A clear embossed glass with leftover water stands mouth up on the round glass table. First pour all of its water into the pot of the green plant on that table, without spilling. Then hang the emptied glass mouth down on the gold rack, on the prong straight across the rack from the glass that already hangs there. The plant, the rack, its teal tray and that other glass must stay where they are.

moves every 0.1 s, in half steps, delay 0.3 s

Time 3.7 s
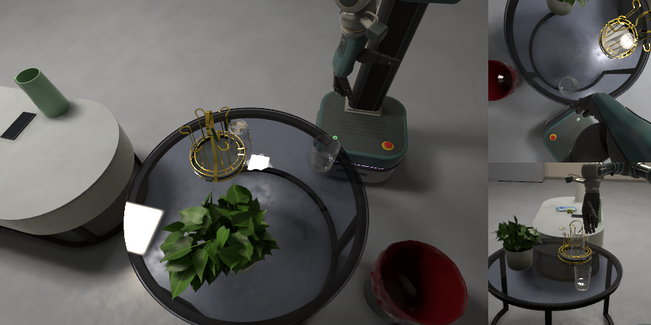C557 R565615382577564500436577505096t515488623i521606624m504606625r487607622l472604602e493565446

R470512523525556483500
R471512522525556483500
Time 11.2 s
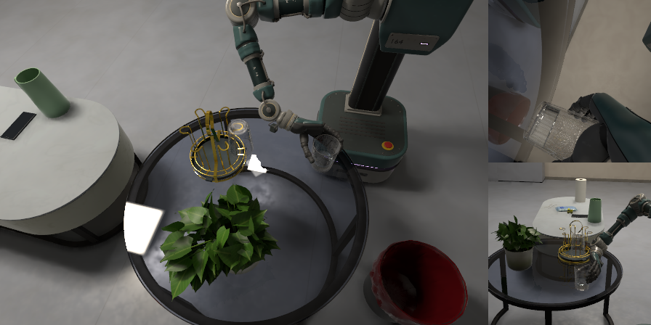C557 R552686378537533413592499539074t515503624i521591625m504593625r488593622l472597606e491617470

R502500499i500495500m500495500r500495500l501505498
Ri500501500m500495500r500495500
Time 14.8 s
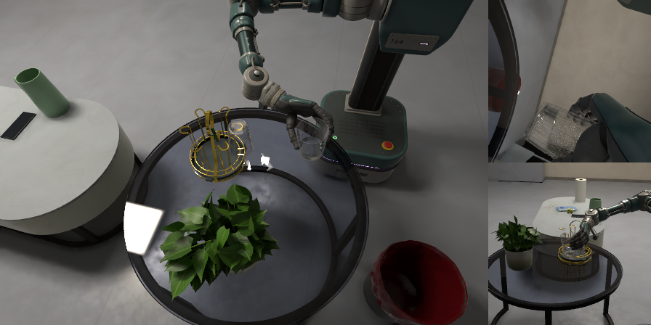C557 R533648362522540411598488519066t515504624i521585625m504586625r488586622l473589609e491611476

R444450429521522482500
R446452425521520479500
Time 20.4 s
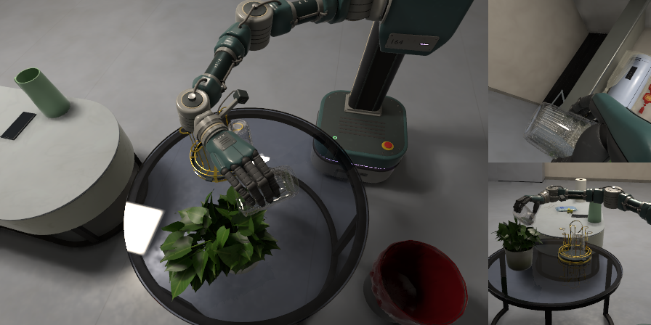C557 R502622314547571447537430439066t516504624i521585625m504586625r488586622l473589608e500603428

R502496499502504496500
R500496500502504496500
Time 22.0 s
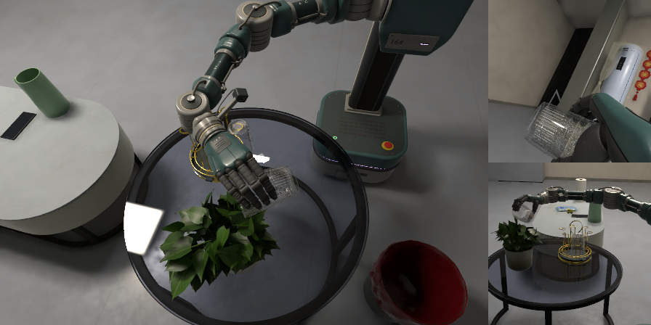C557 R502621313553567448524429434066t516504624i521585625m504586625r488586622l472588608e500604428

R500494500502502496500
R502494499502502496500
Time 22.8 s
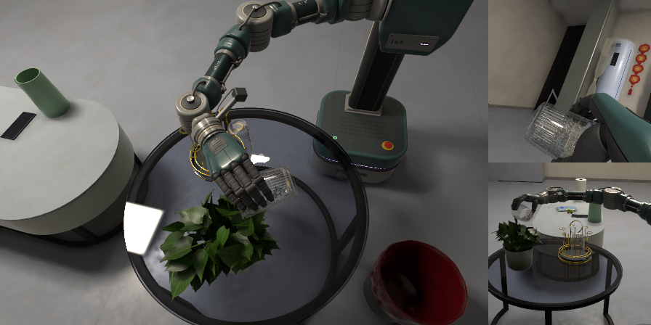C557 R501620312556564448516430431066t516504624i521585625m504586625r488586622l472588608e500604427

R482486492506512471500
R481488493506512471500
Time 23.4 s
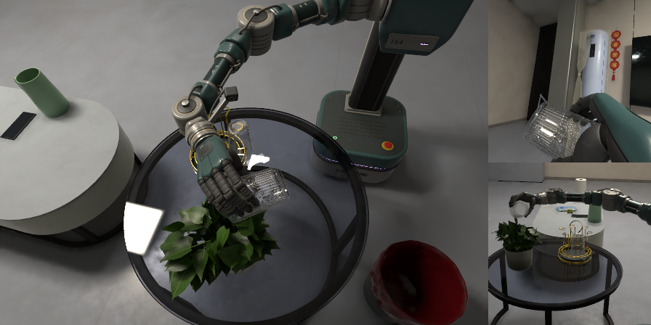C557 R496616308566551445488434426066t516504624i521585625m504586625r488586622l472588608e501606425

R497494503
hold
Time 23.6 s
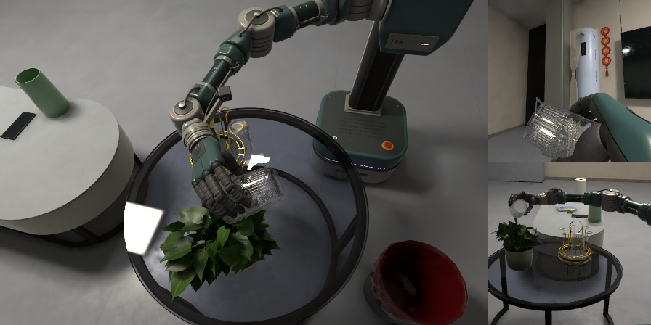C557 R493615308570544444480437425066t516504624i521585625m504586625r488586622l472588608e502607423

hold
hold
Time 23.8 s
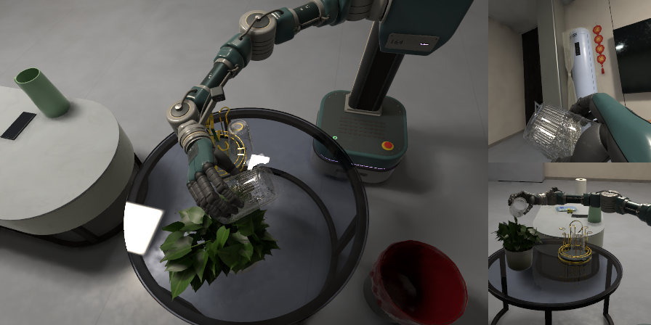C557 R492615308572541444476439425066t516504624i521585625m504586625r488586622l472588608e502608423

hold
hold
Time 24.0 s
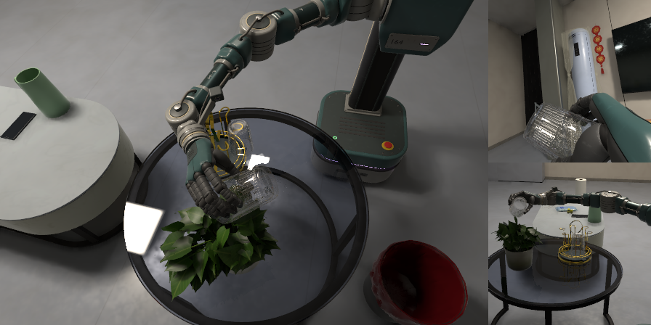C557 R492614308572541444476439425066t516504624i521585625m504586625r488586622l472588608e502608423

hold
hold
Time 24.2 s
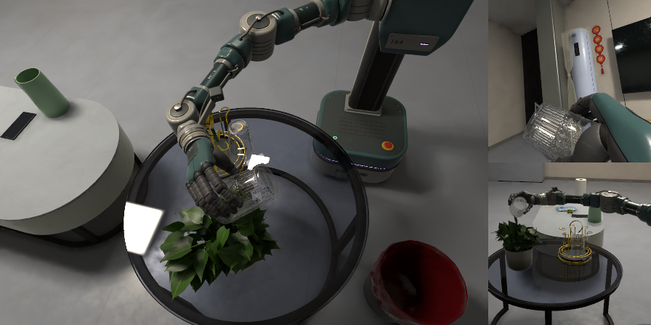C557 R492615308572541444476438425066t516504624i521585625m504586625r488586622l472588608e502608423

hold
hold
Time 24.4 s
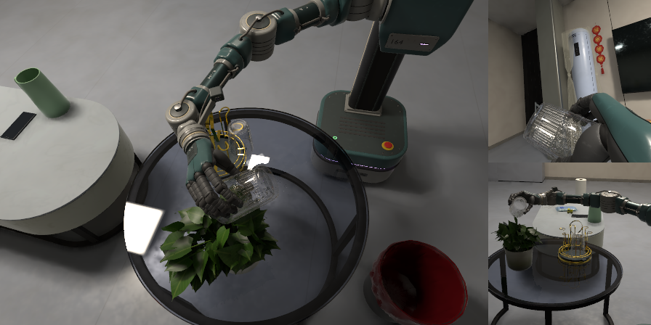C557 R492615308572541444476438425066t516504624i521585625m504586625r488586622l472588608e502608423

hold
hold
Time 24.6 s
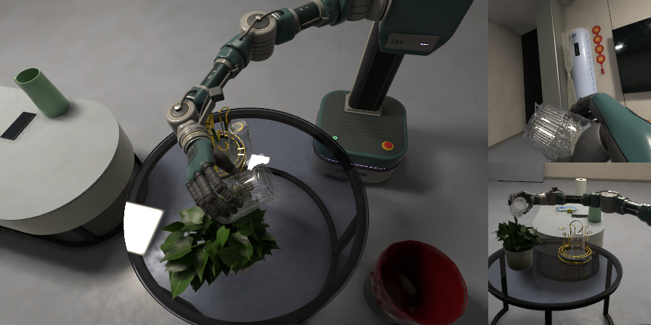C557 R492614308572541444476438425066t516504624i521585625m504586625r488586622l472588608e502608423

hold
hold
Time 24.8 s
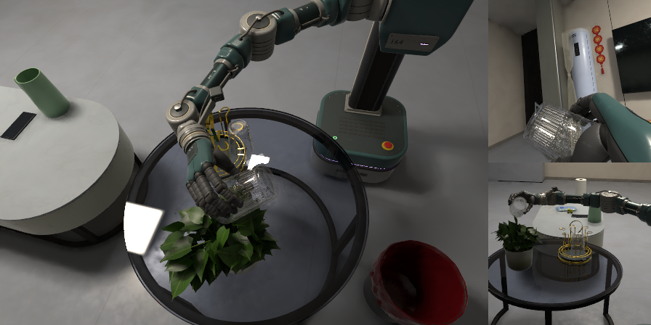C557 R492614308572541444476438425066t516504624i521585625m504586625r488586622l472588608e502608423

hold
hold
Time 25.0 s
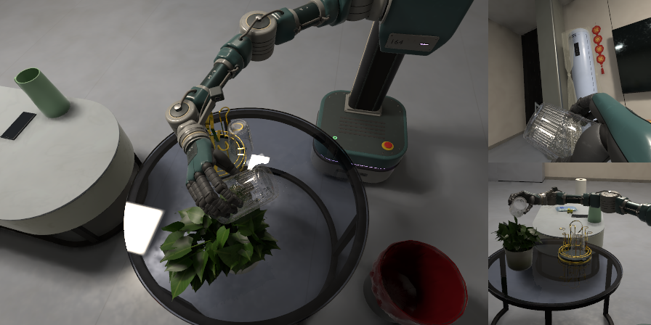C557 R492614308572541444476438425066t516504624i521585625m504586625r488586622l472588608e502608423

hold
hold
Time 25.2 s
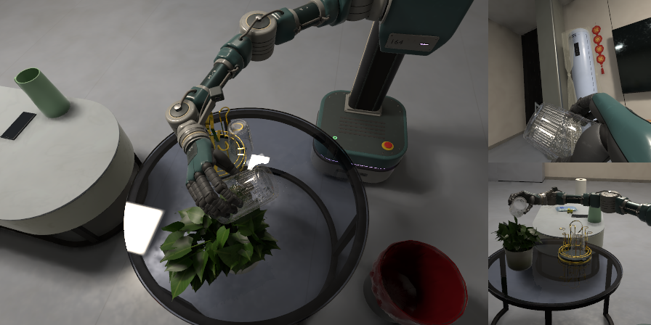C557 R492614308572541444476438425066t516504624i521585625m504586625r488586622l472588608e502608423

hold
R489496515502500487500
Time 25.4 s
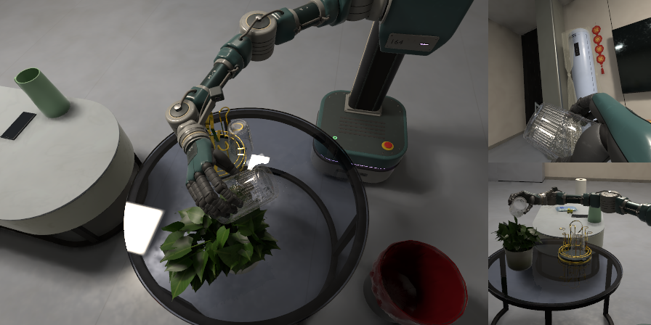C557 R492614308572541444476438425066t516504624i521585625m504586625r488586622l472588608e502608423

R472496529503500476500
R454498553504500470500e486510523
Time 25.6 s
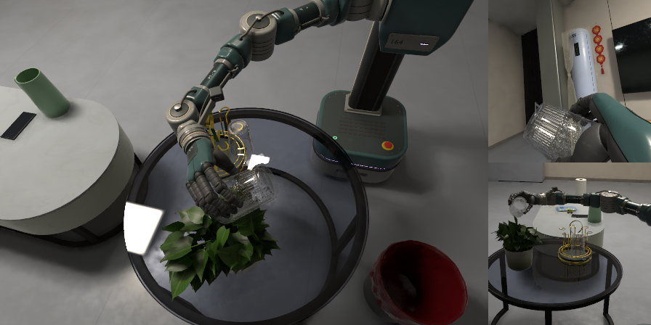C557 R492614308572541444476438425066t516504624i521585625m504586625r488586622l472588608e502608423

R446502573504500468500e477510544
R444504585504500468500e473510560
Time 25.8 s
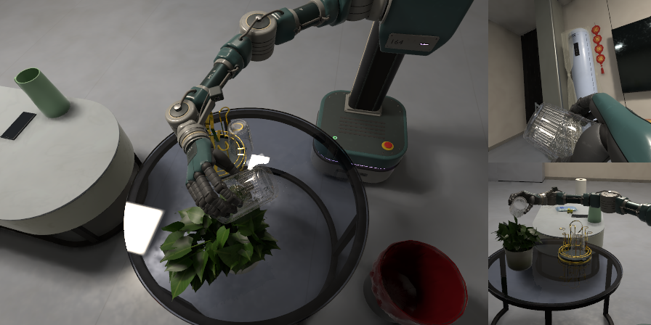C557 R491614308573539444474440424066t516504624i521585625m504586625r488586622l472588608e502608423

R447510588504500470500
R450510588503502473500
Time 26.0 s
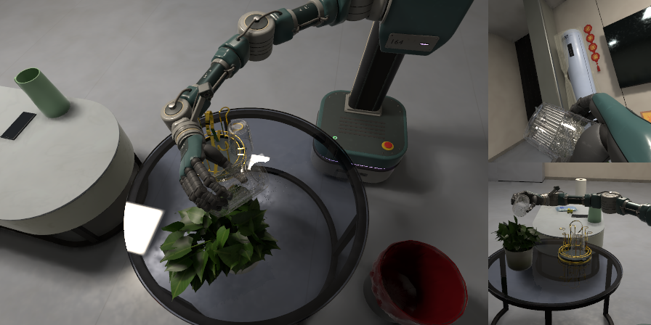C557 R485614315578529445466445424066t516504624i521585625m504586625r488586622l472588608e499609429

R451510590505504475500
R451512590505504475500
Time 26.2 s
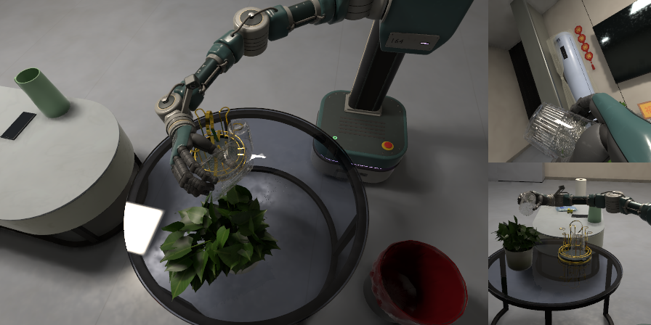C557 R479615324581521445460451423066t516504624i521585625m504586625r488586622l472588608e496611436

R452514589503504476500
R454520587506506476500
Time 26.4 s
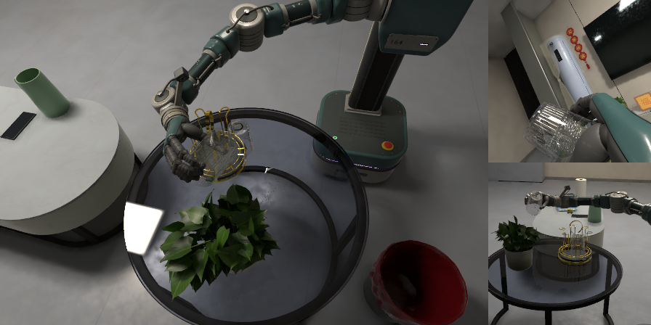C557 R473616333582514444454456423066t516504624i521585625m504586625r488586622l472588608e493612445

R452522589506508474500
R451528587508510472500
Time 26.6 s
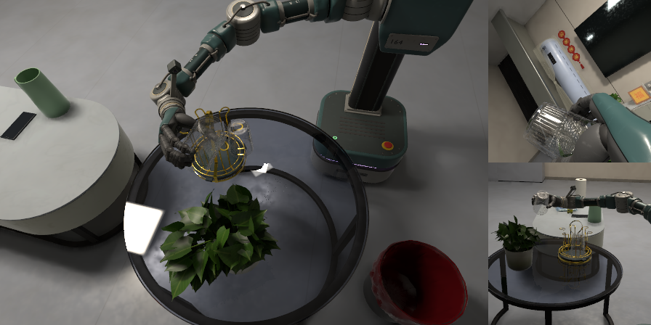C557 R467617343582507442449462423066t516504624i521585625m504586625r488586622l472588608e492613452

R453534583506512471500
R456540580506516471500
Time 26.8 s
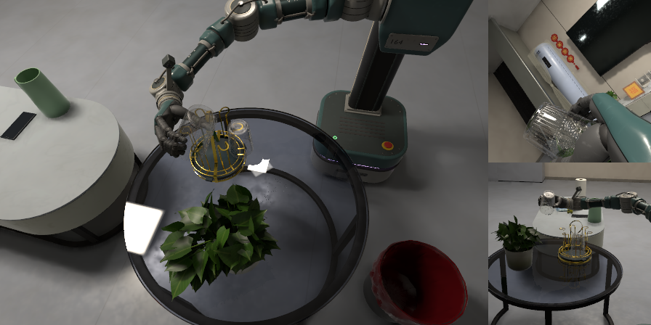C557 R462620352580501440444468424066t516504624i521585625m504586625r488586622l472588608e491613460

R457546579508516472500
R462550572508516475500
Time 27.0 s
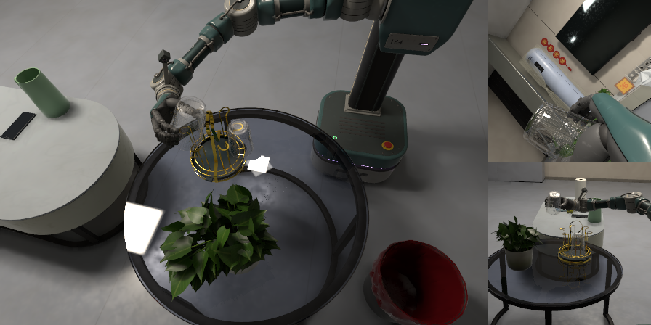C557 R456623361577494437437477425066t516504624i521585625m504586625r488586622l472588608e491614466

R470552563507516478500
R478550551506516482500
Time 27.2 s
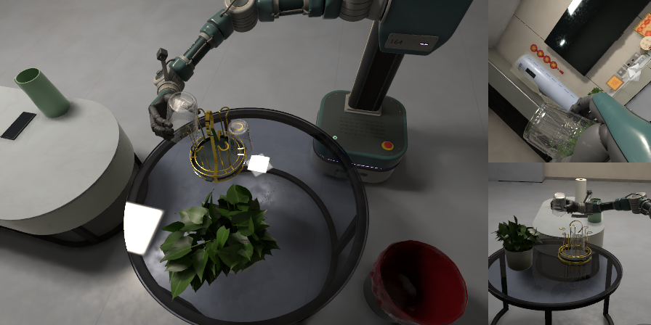C557 R451627369572487432431486429066t516504624i521585625m504586625r488586622l472588608e491614473

R484542540505514488500
R493526522505508493500
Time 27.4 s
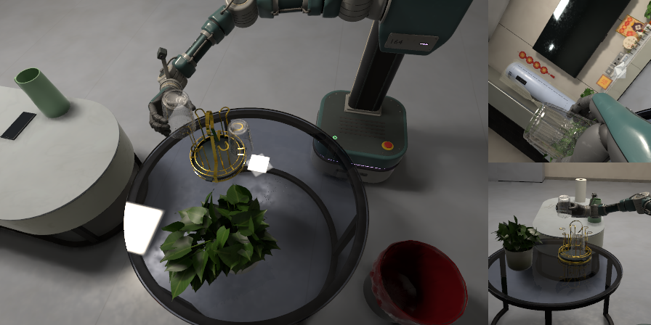C557 R447633377566483427426494433066t516504624i521585625m504586625r488586622l472588608e492614477

hold
hold
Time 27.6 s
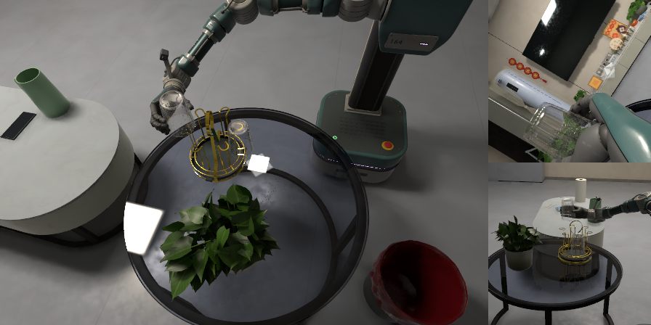C557 R444638381561480423422500438066t516504624i521585625m504586625r488586622l472588608e492614480

hold
hold
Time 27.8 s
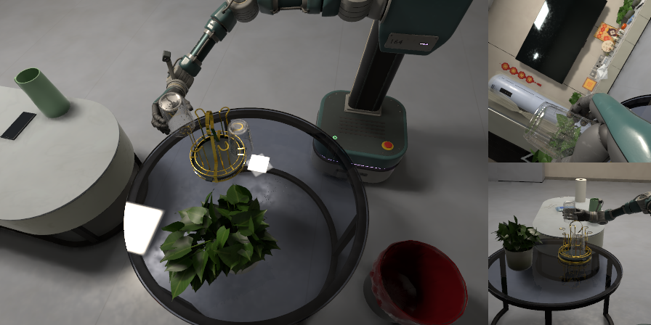C557 R443641383559480422420503440066t516504624i521585625m504586625r488586622l472588608e492614480

Rm501489499r499494500l501500500
R503496500
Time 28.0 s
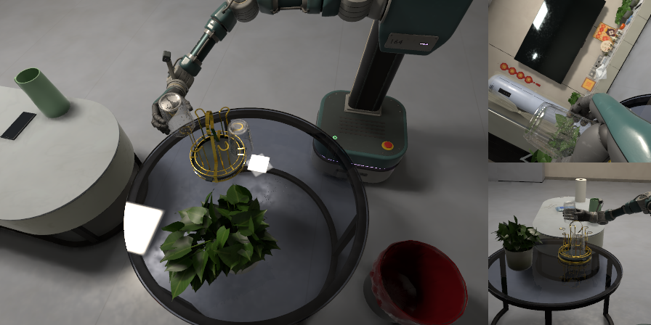C557 R443641383559480421420503440066t516504624i521585625m504586625r488586622l472588608e492614480

hold
R503496500
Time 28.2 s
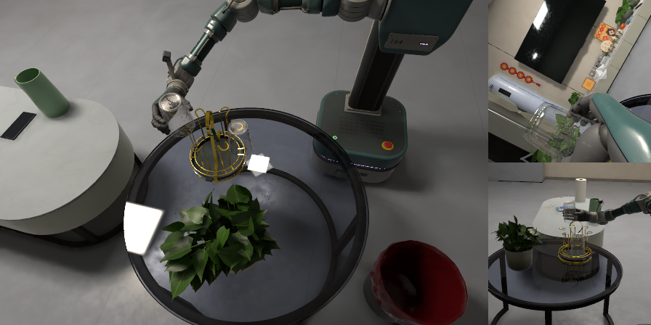C557 R443641383559480422420503440066t516504624i521585625m504586625r488586622l472588608e492614480

hold
R503496500
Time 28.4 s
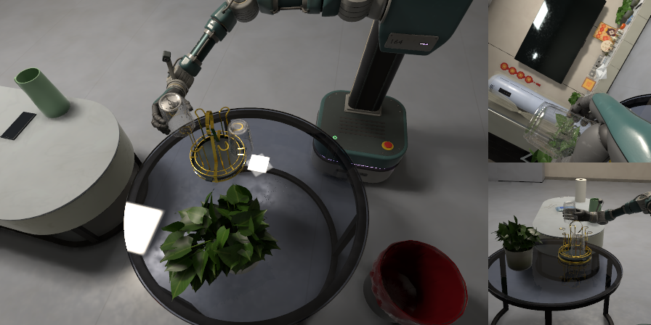C557 R443641383559480422420503440066t516504624i521585625m504586626r487586622l473589608e492614480

R503500500
R503516503
